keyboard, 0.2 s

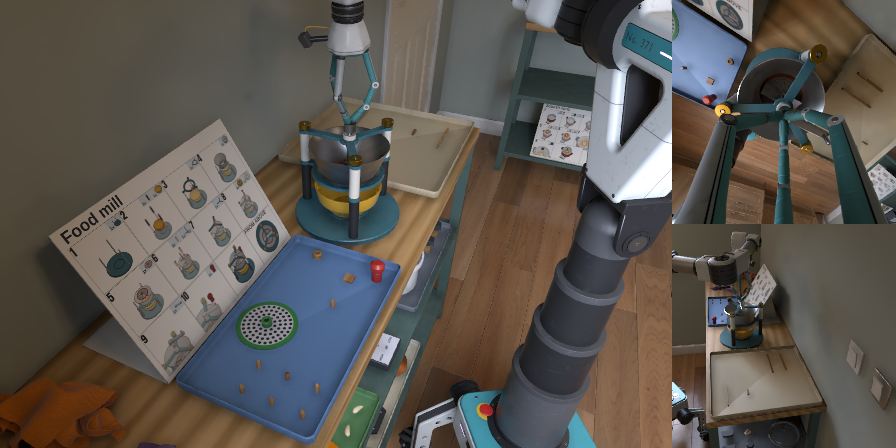R 30 466 978, 3 100 5, 40 -6 91, 2, tips 0 -7 199, 6 4 198, -7 4 198. Base. Camera 717, 0 61 79, 100 -1 0

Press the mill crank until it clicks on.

> z5 thumb 0 -6 2 index 6 4 3 middle -6 3 2
